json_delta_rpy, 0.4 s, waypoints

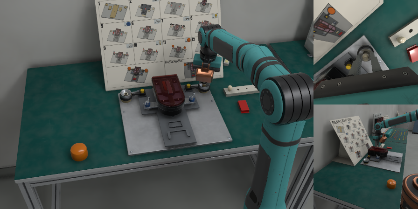R 664 5 64, 0 0 -100, -44 -90 0, 26. Base. Camera -447 483 1035, 71 -17 -68, -23 -97 1

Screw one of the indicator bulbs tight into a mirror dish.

{"arm": {"position": {"x": -0.5, "y": -0.2, "z": -0.2}, "rotation": {"roll": 0.1, "pitch": 0.0, "yaw": 14.6}, "grip": 0.15}, "base": {"forward": 0.0, "left": -0.1, "turn_left": 0.0}}
